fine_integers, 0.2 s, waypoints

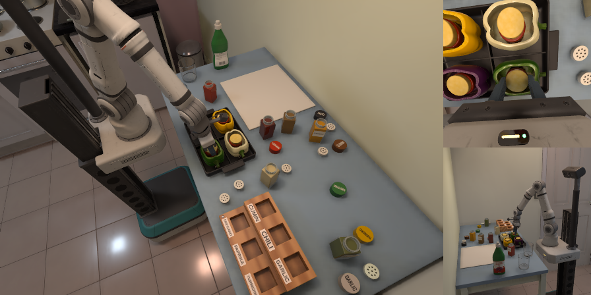R 320 -294 76, 15 0 -99, -5 -100 -1, 46. Base. Camera 195 -772 787, 19 53 -83, 90 -43 -7
32041,-29421,7621,-31289,765,-2430,4590,0,0,0

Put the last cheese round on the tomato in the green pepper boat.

32071,-29324,7404,-31289,765,-2429,5490,0,-2,0
